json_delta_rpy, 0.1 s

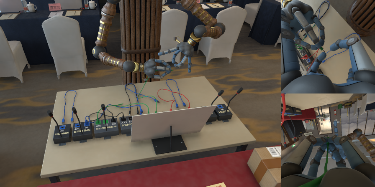R 522 75 198, 9 98 -15, -57 18 80, 6, tips 0 -13 177, 13 0 178, 0 13 178, -13 -1 177. L 489 123 217, 1 -57 -82, -100 0 -1, 24, tips 0 21 162, 142 0 161, 0 -22 163, -144 0 159. Base. Camera 1771 -372 965, -79 16 -60, 19 98 0

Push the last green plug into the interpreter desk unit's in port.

{"right": {"position": {"x": -0.4, "y": 0.5, "z": 0.9}, "rotation": {"roll": 0.0, "pitch": 3.0, "yaw": -2.2}, "grip": 0.00, "index": {"index_x": -1.1, "index_y": 1.0, "index_z": 0.0}, "middle": {"middle_x": -0.1, "middle_y": -1.0, "middle_z": -1.0}, "ring": {"ring_x": 1.1, "ring_y": 1.0, "ring_z": -1.0}}, "left": {"position": {"x": -8.3, "y": 4.4, "z": 4.5}, "index": {"index_x": -1.1, "index_y": 0.0, "index_z": 0.9}}}
